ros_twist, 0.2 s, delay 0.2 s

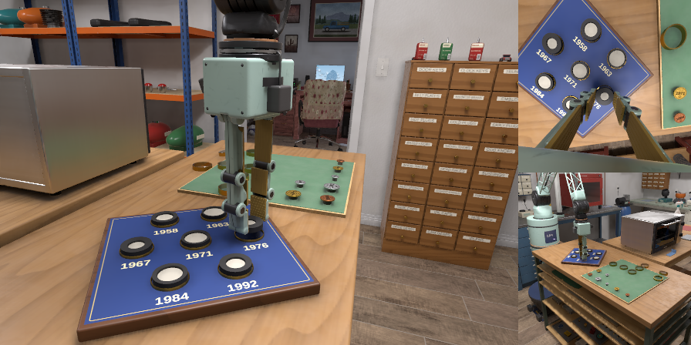R 758 -87 922, 0 0 -100, 96 -29 0, 45. Base. Camera 291 -255 1155, 90 29 -31, 32 -95 2

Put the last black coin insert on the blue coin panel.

twist: {linear: {x: -0.001, y: -0.001, z: -0.031}, angular: {x: 0.00, y: 0.00, z: 0.00}}
gripper: {position: 0.039}
cmd_vel: {linear: {x: 0.000, y: 0.000}, angular: {z: 0.00}}
